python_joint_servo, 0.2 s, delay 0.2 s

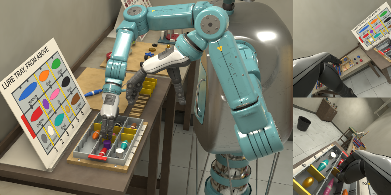R joints 91 16 -108 96 72 -28 8, 444 81 45, 4 10 -99, 18 98 11, 1, tips 15 38 124, 21 54 125, 4 54 125. L joints -4 77 75 118 95 -115 18, 309 475 389, 0 0 -100, -100 0 0, 96, tips 15 12 123, 21 -106 124, 4 -106 125. Torso joints 261. Base. Camera 352 1483 900, -2 -89 -45, -100 -1 5
right.servo_j([1.589, 0.285, -1.892, 1.677, 1.253, -0.482, 0.147])
right.gripper.move(0.001)
right.move_thumb(0.015, 0.038, 0.124)
right.move_index(0.021, 0.054, 0.125)
right.move_middle(0.004, 0.054, 0.125)
left.servo_j([-0.071, 1.350, 1.314, 2.067, 1.650, -2.002, 0.312])
left.gripper.move(0.096)
left.move_thumb(0.015, 0.012, 0.123)
left.move_index(0.021, -0.106, 0.124)
left.move_middle(0.004, -0.106, 0.125)
torso.move(0.261)
base.move(0.000, 0.000, 0.000)

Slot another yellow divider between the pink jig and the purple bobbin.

right.gripper.move(0.009)
right.move_thumb(0.015, 0.035, 0.124)
right.move_index(0.021, 0.058, 0.125)
right.move_middle(0.004, 0.059, 0.125)
